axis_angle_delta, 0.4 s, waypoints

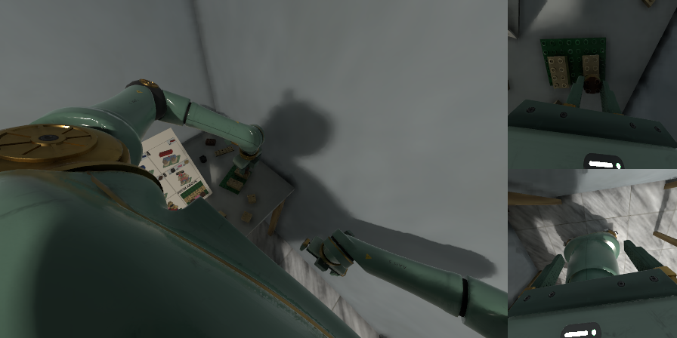R 321 -70 724, 0 0 -100, 0 -100 0, 110. L 404 343 819, 0 17 -98, 100 -3 0, 30. Base. Head 40 54. Camera 108 47 1404, 44 37 -81, 64 -77 0

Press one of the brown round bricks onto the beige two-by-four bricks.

right position: -0.1 0.0 -0.1
left position: 0.0 0.0 -1.0; rotation: 0.01 -0.61 -0.80 0.1; gripper: 0.0
base: 0.0 0.0 0.0
head: -0.1 0.0
